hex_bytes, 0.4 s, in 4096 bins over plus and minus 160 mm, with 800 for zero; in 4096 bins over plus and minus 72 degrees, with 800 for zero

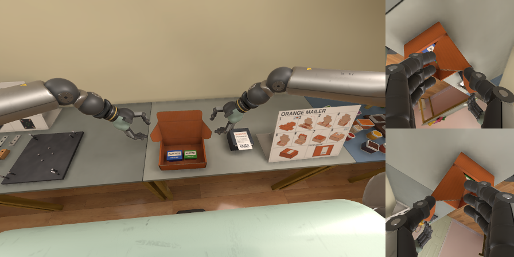R 113 529 405, -51 85 9, 52 39 -76, 44, tips 0 -32 145, 23 30 147, 0 30 147, -23 30 146. L -224 530 377, 49 85 17, 39 -39 84, 43, tips 0 31 145, 23 -30 147, 0 -30 147, -23 -30 146. Base. Head -5 54. Camera 759, 0 81 58, 100 0 0

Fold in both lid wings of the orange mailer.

8FD89F9667887B7B5AA718008008008008008008008008008008008009EF8D484E8927CF523A69800800800800800800800800800800800800800800800800800
